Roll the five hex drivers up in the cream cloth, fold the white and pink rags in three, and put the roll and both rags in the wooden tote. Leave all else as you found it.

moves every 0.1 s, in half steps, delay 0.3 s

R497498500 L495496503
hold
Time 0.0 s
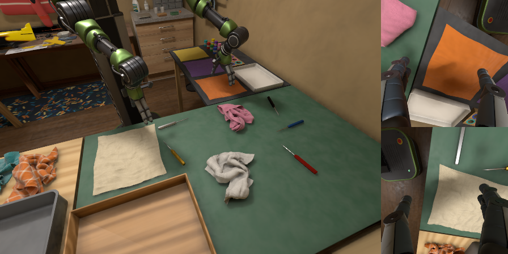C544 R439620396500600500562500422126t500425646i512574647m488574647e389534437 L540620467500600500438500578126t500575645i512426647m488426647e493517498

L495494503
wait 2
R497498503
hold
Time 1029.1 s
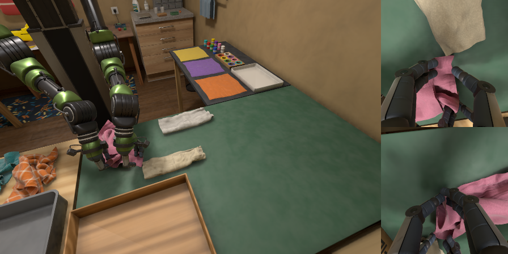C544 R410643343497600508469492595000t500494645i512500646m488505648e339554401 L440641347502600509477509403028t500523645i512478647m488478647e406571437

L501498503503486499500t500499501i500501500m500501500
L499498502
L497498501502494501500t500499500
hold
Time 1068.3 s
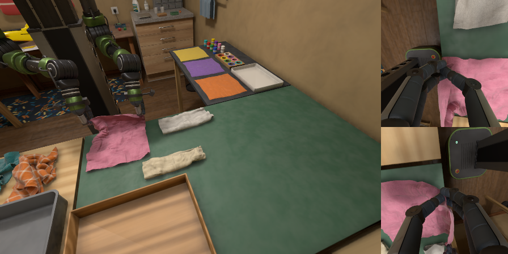C544 R381626388495599515469484594000t500495645i512500646m488505648e299563432 L435631406495599515516516403000t500500643i512495647m488502646e382564483

R510512459508500501500 L506508472508500503500
R510512461508500501500 L506508472508500503500
R508510467506500502500 L504506476506500502500
R505508474504500501500 L505504480504500501500
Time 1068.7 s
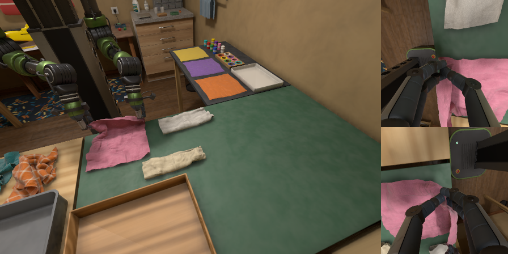C544 R383627382493598518469480593000t500495645i512500646m488505648e304562428 L436631401494598519515519403000t500500643i512495647m488502646e386564478

L501502490
R500502494
hold
hold
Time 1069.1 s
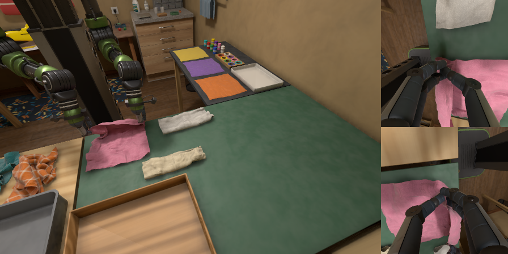C544 R384629376492597522469477592000t500495645i512500646m488505648e308560424 L437633397493597522515523404000t500500643i512495647m488502646e390565473

hold
R499504497502500501500 L499502496502500501500
R499508491 L501506492
R499516485504500501500 L502510488504500501500
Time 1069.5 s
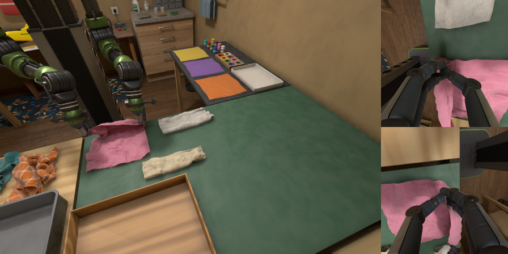C544 R384630376492597522469477592000t500495645i512500646m488505648e309560424 L437633397493597522515523404000t500500643i512495647m488502646e390565472

R500522481504500501500 L502514484504500501500
R501526479506500502500 L502518482506500502500
R502526477506500502500 L503518480506500502500
R500526477 L502518482
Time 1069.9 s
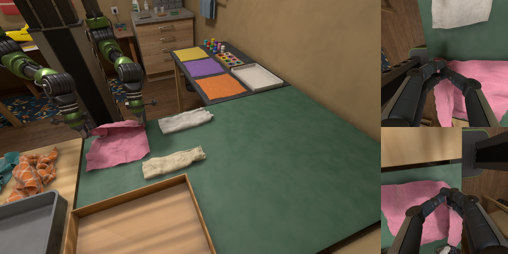C544 R384631374492597524469475592000t500495645i512500646m488505648e310560422 L438634396492597524515525404000t500500643i512495647m488502646e391564471

R501524479504500499500 L502518484504500501500
R499522485 L503518486
R500522487502500501500 L502516488
R500522489502500501500 L501516490502500501500
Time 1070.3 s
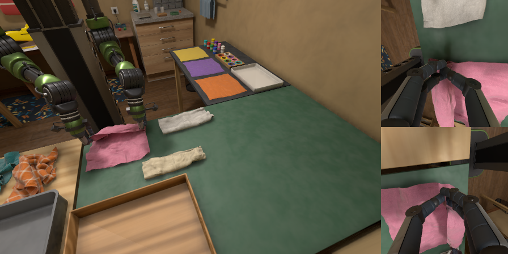C544 R385636370491596526470472591000t500495645i512500646m488505648e314558419 L439637392491596527515528405000t500500643i512495647m488502646e394564466

R500522489 L499516491
R499518491 L501514492
R498512493 L500510494
R497508497
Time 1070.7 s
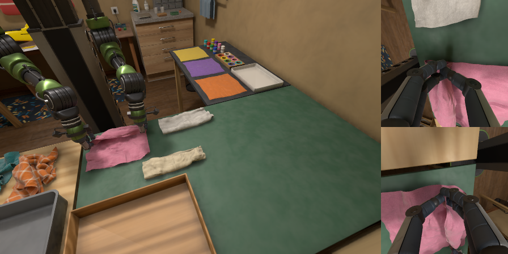C544 R385640368490595528470470591000t500495645i512500646m488505648e317556416 L439640390490595528515529406000t500500643i512495647m488502646e396564463

L498502499
hold
hold
L498498499
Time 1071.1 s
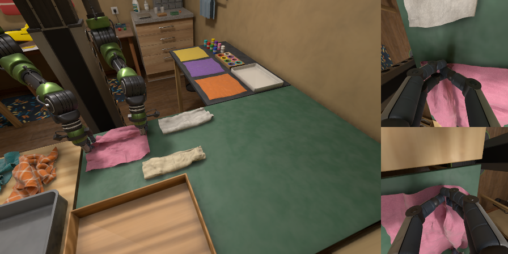C544 R385642367490595528470470590000t500495645i512500646m488505648e318555414 L439642389490595529515530406000t500500643i512495647m488502646e397563461

L499498496
L500498494
L501500490
R496500499 L502500488
L502498488
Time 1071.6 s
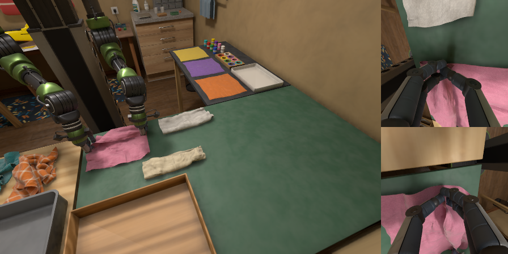C544 R385642367490595528470470590000t500495645i512500646m488505648e319555414 L439642388490595528515530406000t500500643i512495647m488502646e397563461

L503498491
L503498492
hold
hold
